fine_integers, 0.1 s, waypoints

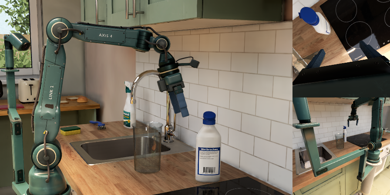R 380 -177 1177, 20 -21 -96, -46 -88 10, 110. Camera -323 -1019 1379, 55 82 -14, 83 -56 0
37969,-17709,117661,28760,-6877,3698,11000

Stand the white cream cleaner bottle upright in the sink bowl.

44090,-14975,116622,28518,-7593,4466,11000
